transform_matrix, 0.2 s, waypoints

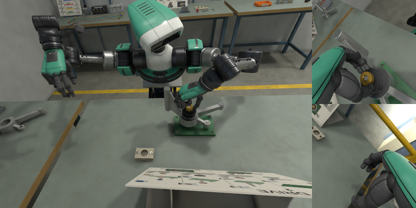R 538 -298 243, 0 0 -100, 97 26 0, 62, tips 15 8 124, 24 85 126, 6 86 125, -10 40 66, -21 39 59. L 526 139 121, 1 2 -100, 26 97 2, 31, tips 16 -23 124, 24 -69 125, 6 -70 125, -11 -43 56, -22 -41 51. Base. Camera 980 77 573, -72 -11 -69, -6 99 -9
right matrix: -0.258 0.966 0.003 0.538 0.966 0.258 -0.001 -0.298 -0.001 0.003 -1.000 0.243; gripper: 0.062; thumb: 0.015 0.008 0.124; index: 0.024 0.085 0.126; middle: 0.006 0.086 0.125; ring: -0.010 0.040 0.066; little: -0.021 0.039 0.059
left matrix: -0.967 0.256 0.006 0.526 0.256 0.966 0.016 0.139 -0.001 0.017 -1.000 0.121; gripper: 0.031; thumb: 0.016 -0.023 0.124; index: 0.024 -0.069 0.125; middle: 0.006 -0.070 0.125; ring: -0.011 -0.043 0.056; little: -0.022 -0.041 0.051
base: 0.000 0.000 0.000

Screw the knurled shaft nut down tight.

right matrix: -0.251 0.968 -0.004 0.539 0.968 0.251 0.009 -0.298 0.010 -0.002 -1.000 0.243; gripper: 0.063
left matrix: -0.787 -0.617 0.002 0.526 -0.617 0.787 0.010 0.139 -0.007 0.006 -1.000 0.121; thumb: 0.017 -0.024 0.124; index: 0.024 -0.070 0.125; ring: -0.011 -0.041 0.059; little: -0.021 -0.039 0.053
base: 0.000 0.000 -0.001
